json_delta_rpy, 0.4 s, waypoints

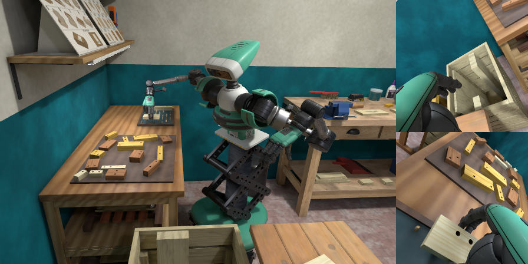R 308 -549 67, 0 0 -100, 52 85 0, 50, tips 15 14 124, 23 79 126, 6 79 125, -10 42 56, -22 42 51. L 294 494 200, 1 0 -100, -95 31 -2, 96, tips 15 12 123, 21 -106 124, 4 -106 125, -13 -107 122, -28 -104 102. Base. Camera 1024 1011 649, -54 -75 -38, -82 57 3

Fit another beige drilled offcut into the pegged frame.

{"right": {"position": {"x": -3.5, "y": -4.6, "z": -7.1}, "rotation": {"roll": -0.3, "pitch": 0.7, "yaw": 1.1}, "grip": 0.36, "thumb": {"thumb_x": 1.1, "thumb_y": 18.8, "thumb_z": -3.0}, "index": {"index_x": -0.9, "index_y": -10.4, "index_z": -1.2}, "middle": {"middle_x": -0.2, "middle_y": -9.5, "middle_z": -1.9}, "ring": {"ring_x": -0.2, "ring_y": -0.5, "ring_z": 0.5}, "little": {"little_x": 0.7, "little_y": -0.8, "little_z": 0.8}}, "left": {"position": {"x": 0.4, "y": 0.4, "z": -0.3}}}
